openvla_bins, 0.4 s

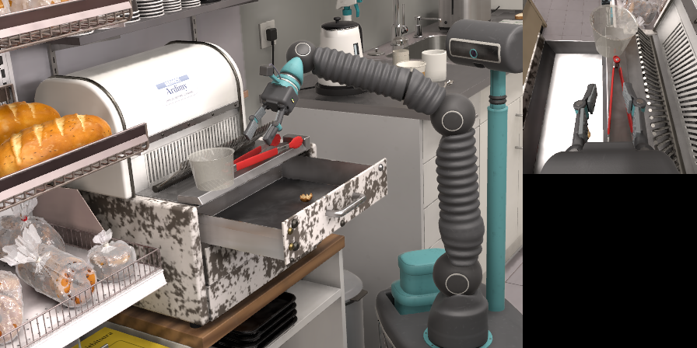R -6 -91 2002, -45 83 -33, -81 -22 54, 43. Camera 744, -8 -94 -32

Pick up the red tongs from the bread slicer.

120 139 129 134 125 135 115
